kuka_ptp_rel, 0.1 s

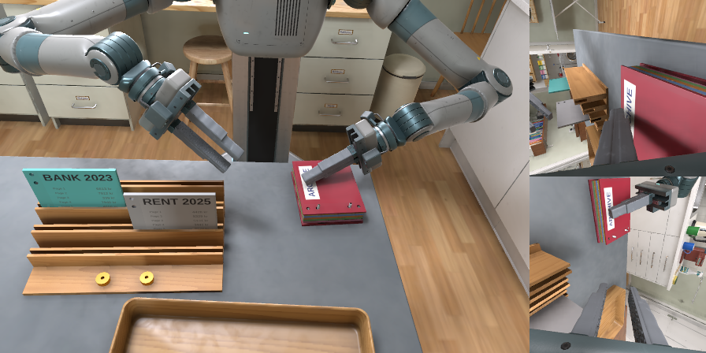R joints 74 51 -67 116 -90 47 -100, 630 -86 993, 35 76 -55, 14 54 83, 35. L joints 41 55 -54 123 86 -35 68, 540 85 857, 29 -86 -42, -16 39 -91, 0. Torso joints 609. Base. Camera 1159 -49 1479, -71 4 -71, 1 100 5

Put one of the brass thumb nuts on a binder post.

R: PTP_REL {A1 3.14, A2 -1.47, A3 -1.30, A4 -4.47, A5 1.19, A6 5.28, A7 -4.88}
R: GRIP(39.1)
L: PTP_REL {A1 -0.21, A2 -0.01, A3 -0.06, A4 -0.09, A5 0.00, A6 0.15, A7 -0.25}
L: GRIP(0.2)
SET_torso({t1 1.1})
